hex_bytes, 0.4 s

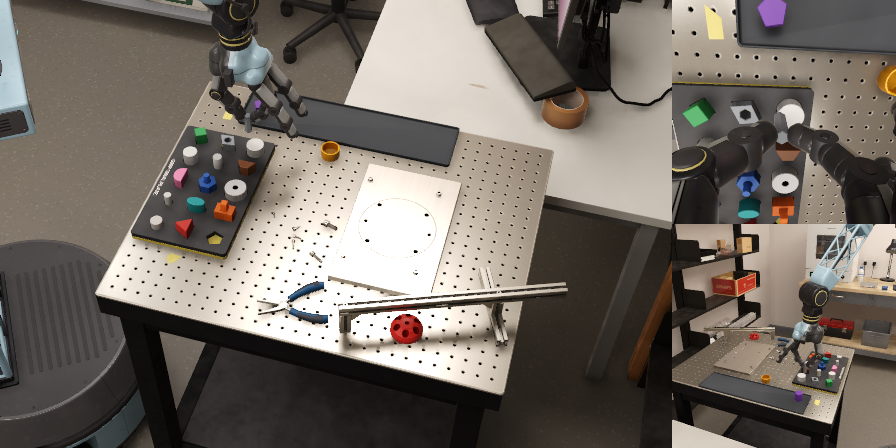R -159 1392 1460, 6 100 -1, 96 -7 -27, 7, tips 0 -18 175, 30 99 175, 0 13 178, -30 99 175. Base. Camera 2383, 1 76 64, 100 -1 0

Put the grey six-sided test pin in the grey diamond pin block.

7A164C8BF7FD8007F2FFF800800800800800800800800800800800800800800800
